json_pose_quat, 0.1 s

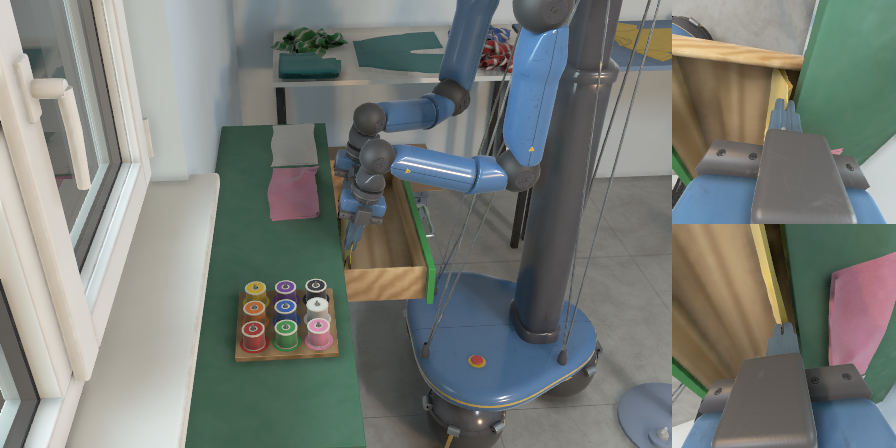R 445 60 761, 25 0 -97, 97 -1 25, 2. L 447 245 762, 24 0 -97, 97 0 24, 2. Base. Camera 565 1553 1682, -5 -83 -55, -100 7 0
{"right": {"position": [0.445, 0.060, 0.761], "rotation": [0.088, 0.704, 0.700, 0.087], "gripper": 0.002}, "left": {"position": [0.447, 0.245, 0.762], "rotation": [0.088, 0.703, 0.700, 0.085], "gripper": 0.002}, "base": [0.000, 0.000, 0.000]}

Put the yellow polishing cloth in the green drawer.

{"right": {"position": [0.442, 0.061, 0.744], "rotation": [0.089, 0.704, 0.699, 0.086], "gripper": 0.005}, "left": {"position": [0.443, 0.246, 0.745], "rotation": [0.086, 0.704, 0.700, 0.089]}}
